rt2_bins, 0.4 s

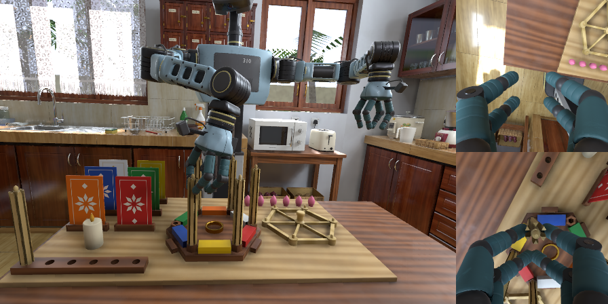R 596 -199 172, 7 -27 -96, -94 -34 3, 13, tips 19 -11 129, 19 18 131, -19 4 127, -19 -5 127. L 443 374 304, 0 0 -100, 0 -100 0, 32, tips 19 24 131, 19 -24 131, -19 -24 131, -19 24 131. Base. Camera 1060 -259 347, -95 24 -20, 23 97 4

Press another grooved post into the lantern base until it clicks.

0 129 128 138 128 128 128 204 129 106 138 128 161 146 128 152 143 128 104 143 129 128 128 128 128 128 181 128 128 128 128 128 128 128 128 128 128 128 128 128 128 128
